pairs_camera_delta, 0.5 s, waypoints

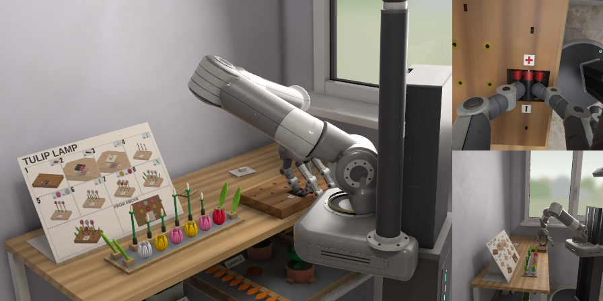R 225 113 1934, 13 91 40, 67 22 -71, 9, tips 0 -16 175, 30 113 166, 0 17 178, -30 113 166. Base. Camera 1608, -6 -94 -33

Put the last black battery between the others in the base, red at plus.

position x=+0 y=-13 z=-3 rotation rx=-1.2 ry=-0.2 rz=+0.8 grip=-5 thumb thumb_x=+0 thumb_y=+2 thumb_z=+1 index index_x=+0 index_y=+12 index_z=-9 middle middle_x=+0 middle_y=-4 middle_z=+0 ring ring_x=+0 ring_y=+12 ring_z=-9 | base forward=+1 left=+0 turn_left=+0.0
